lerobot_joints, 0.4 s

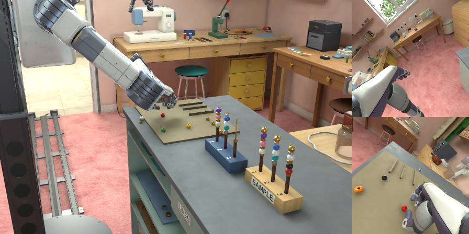R joints 46 31 -83 117 13 -94 93, 452 -74 38, 0 0 -100, 98 -21 0, 15, tips 17 26 106, 17 68 108, 7 43 74, -10 40 66, -22 39 60. L joints 79 74 -51 117 69 -96 52, 500 375 385, 0 0 -100, -96 -29 0, 96, tips 15 12 123, 21 -106 124, 4 -106 125, -13 -107 122, -28 -104 102. Torso joints 761. Base. Camera -22 -1452 591, 33 87 -37, 93 -36 0
{"right_j1.pos": 46.4, "right_j2.pos": 31.0, "right_j3.pos": -82.9, "right_j4.pos": 116.8, "right_j5.pos": 12.6, "right_j6.pos": -94.3, "right_j7.pos": 92.8, "right_grip.pos": 16, "right_thumb_x.pos": 17.2, "right_thumb_y.pos": 25.6, "right_thumb_z.pos": 106.4, "right_index_x.pos": 17.5, "right_index_y.pos": 67.7, "right_index_z.pos": 107.9, "right_middle_x.pos": 6.5, "right_middle_y.pos": 43.3, "right_middle_z.pos": 74.3, "right_ring_x.pos": -10.0, "right_ring_y.pos": 40.4, "right_ring_z.pos": 66.1, "right_little_x.pos": -21.6, "right_little_y.pos": 38.9, "right_little_z.pos": 59.6, "left_j1.pos": 79.5, "left_j2.pos": 73.6, "left_j3.pos": -51.3, "left_j4.pos": 117.1, "left_j5.pos": 68.9, "left_j6.pos": -96.1, "left_j7.pos": 52.4, "left_grip.pos": 100, "left_thumb_x.pos": 15.0, "left_thumb_y.pos": 12.0, "left_thumb_z.pos": 123.1, "left_index_x.pos": 21.1, "left_index_y.pos": -105.7, "left_index_z.pos": 124.2, "left_middle_x.pos": 4.0, "left_middle_y.pos": -106.2, "left_middle_z.pos": 125.3, "left_ring_x.pos": -12.6, "left_ring_y.pos": -106.9, "left_ring_z.pos": 121.5, "left_little_x.pos": -28.2, "left_little_y.pos": -104.4, "left_little_z.pos": 102.2, "t1.pos": 760.7, "forward.pos": 0.0, "left.pos": 0.0, "turn_left.pos": 0.0}

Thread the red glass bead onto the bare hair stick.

{"right_j1.pos": 45.5, "right_j2.pos": 30.4, "right_j3.pos": -83.4, "right_j4.pos": 115.3, "right_j5.pos": 11.4, "right_j6.pos": -93.6, "right_j7.pos": 93.2, "right_grip.pos": 16, "right_thumb_x.pos": 17.2, "right_thumb_y.pos": 25.4, "right_thumb_z.pos": 106.4, "right_index_x.pos": 17.4, "right_index_y.pos": 67.3, "right_index_z.pos": 107.1, "right_middle_x.pos": 6.5, "right_middle_y.pos": 43.3, "right_middle_z.pos": 74.4, "right_ring_x.pos": -10.0, "right_ring_y.pos": 40.4, "right_ring_z.pos": 66.3, "right_little_x.pos": -21.0, "right_little_y.pos": 39.0, "right_little_z.pos": 59.0, "left_j1.pos": 79.5, "left_j2.pos": 73.5, "left_j3.pos": -51.3, "left_j4.pos": 117.1, "left_j5.pos": 68.9, "left_j6.pos": -96.1, "left_j7.pos": 52.4, "left_grip.pos": 100, "left_thumb_x.pos": 15.0, "left_thumb_y.pos": 12.0, "left_thumb_z.pos": 123.1, "left_index_x.pos": 21.1, "left_index_y.pos": -105.6, "left_index_z.pos": 124.2, "left_middle_x.pos": 4.0, "left_middle_y.pos": -106.2, "left_middle_z.pos": 125.3, "left_ring_x.pos": -12.6, "left_ring_y.pos": -106.9, "left_ring_z.pos": 121.5, "left_little_x.pos": -28.2, "left_little_y.pos": -104.4, "left_little_z.pos": 102.2, "t1.pos": 760.6, "forward.pos": 0.0, "left.pos": 0.1, "turn_left.pos": 0.0}
